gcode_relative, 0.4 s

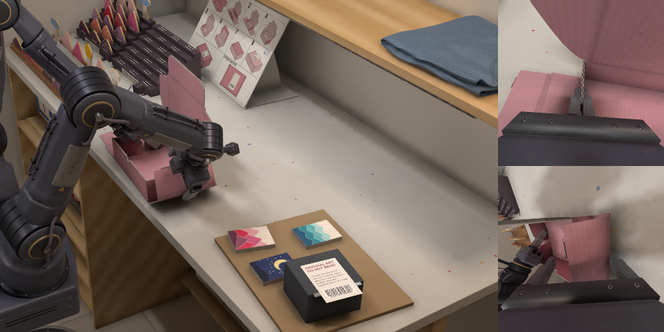R 442 -122 69, 5 67 -74, -6 -74 -67, 100. L 487 117 24, 66 3 -75, 4 -100 -1, 2. Base. Camera -262 -1525 1043, 46 72 -52, 85 -53 2

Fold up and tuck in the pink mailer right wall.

T1 G91 G1 X0.6 Y11.9 Z22.8 A5.5 B-0.7 C0.0 S84.3
T2 G91 G1 X0.0 Y0.0 Z0.0 A0.0 B0.0 C0.0 S3.1
